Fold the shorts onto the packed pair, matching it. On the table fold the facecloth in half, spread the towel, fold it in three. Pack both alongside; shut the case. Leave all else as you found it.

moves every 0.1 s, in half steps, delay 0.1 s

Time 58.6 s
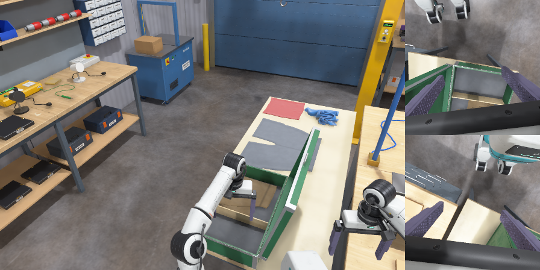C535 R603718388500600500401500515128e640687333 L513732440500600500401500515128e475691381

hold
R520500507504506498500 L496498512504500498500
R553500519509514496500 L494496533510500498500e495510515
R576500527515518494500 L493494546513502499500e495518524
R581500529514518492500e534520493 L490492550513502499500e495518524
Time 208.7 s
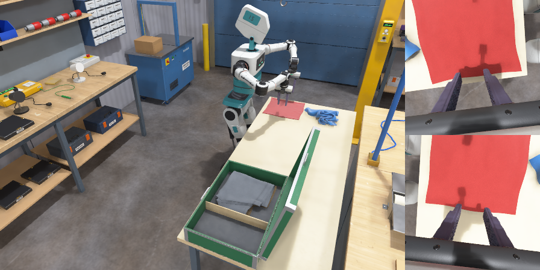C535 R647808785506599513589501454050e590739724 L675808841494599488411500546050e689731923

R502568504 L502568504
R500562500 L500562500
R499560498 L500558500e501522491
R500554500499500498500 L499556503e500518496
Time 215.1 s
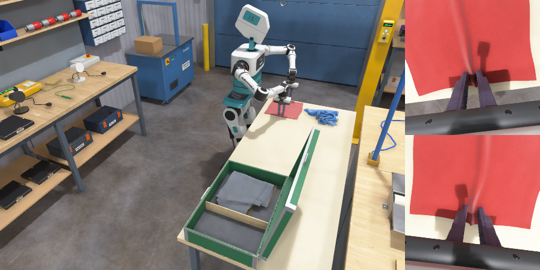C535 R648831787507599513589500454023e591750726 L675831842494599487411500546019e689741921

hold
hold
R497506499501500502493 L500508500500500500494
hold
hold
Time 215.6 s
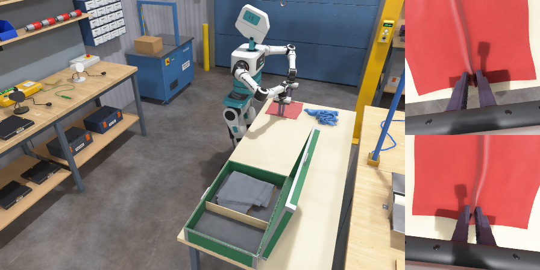C535 R648831787507599513589500454013e591750726 L675831842494599487411500546019e689741921

R498508501
L501506502
hold
R498508501500500500497 L501508502501500502496
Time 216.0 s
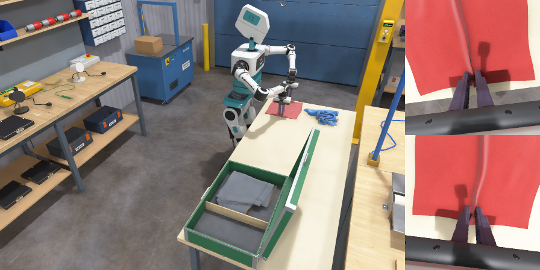C535 R648831787507599513589500454013e591751726 L675831842494599487411500546013e689741921

R497508499500500500505
L500506500502500499500
hold
L501508502
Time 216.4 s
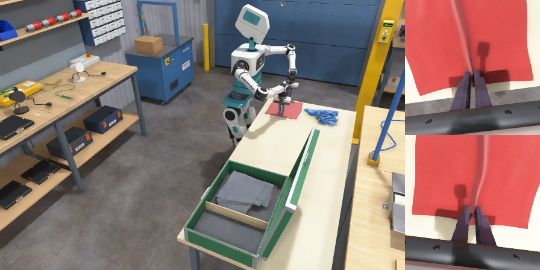C535 R648831787507599513589499454013e591751726 L675831842493599487411500546009e689741921

R500506500
R500508500499500503490 L501508502500500500495
L501508502500500500495
R497506499500500500500 L501506502500500500495
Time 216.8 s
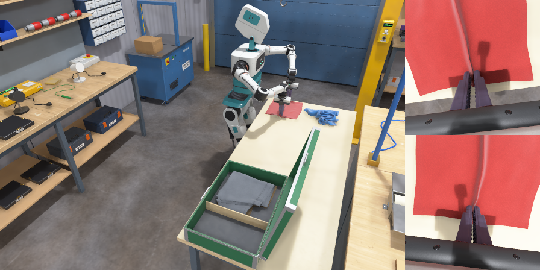C535 R648831787506599512589500454004e591751726 L675831842494599488411500546009e689741921

hold
L500508500
R500508500
hold
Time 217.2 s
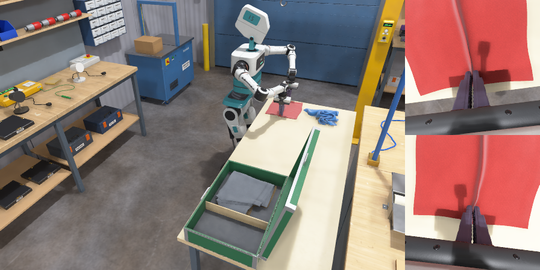C535 R648831787507599512589499454004e591750726 L675831842494599488411500546004e689741921

hold
L501506502
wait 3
R497488499 L501490502
R497470499 L503472501501500502500
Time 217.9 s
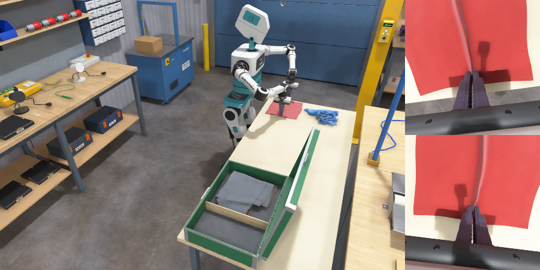C535 R648831787507599512589500454004e591751726 L675831842494599488411500546004e689741921

R497460499 L502458499
R497456499 L501456502
R497456499501502502500 L503458501
R497458499 L503458501
